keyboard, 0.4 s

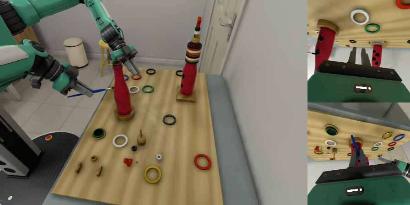R -239 400 477, 59 79 17, -27 0 96, 8. L -79 422 650, 56 61 -56, 70 1 71, 16. Base. Camera 542, 0 69 73, 100 -1 0

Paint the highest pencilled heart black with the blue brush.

R> a3 f9 s2 x8
